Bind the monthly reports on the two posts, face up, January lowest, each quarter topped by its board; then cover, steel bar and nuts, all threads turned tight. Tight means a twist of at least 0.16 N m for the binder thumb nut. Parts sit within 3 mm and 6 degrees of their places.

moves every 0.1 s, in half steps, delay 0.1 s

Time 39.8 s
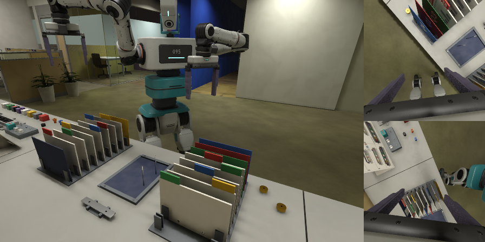C522 R362526482500600500587500549128e433466457 L517556459500600500413500451128e569498513

hold
hold
R510524535514504493460 L539500499500490500500
R519546573527510487460 L578500496500482500500
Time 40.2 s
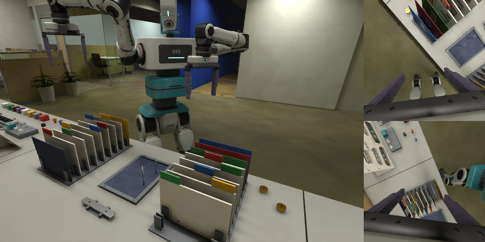C522 R362526482500600501587499548128e433466457 L518556459500600500413500450128e569498512

R526550587532512483460 L595500499500478500500
R526546587532512483500 L594500502500476500500
R526540587532514483460 L592500507500476500500
R529532588532514483460 L591500510500478500500
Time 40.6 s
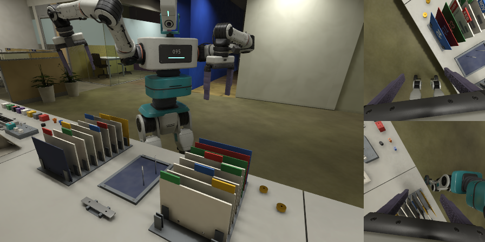C522 R368537501514596524590478537092e426472452 L538556459500600500423500436128e578499520

R531524589532514483460e457528485 L591500514502478499500
R533516588529514482460 L591500519502478499500
R535506587529514482471 L588500522499478498500
R537498587529516482500 L587500525499478498500
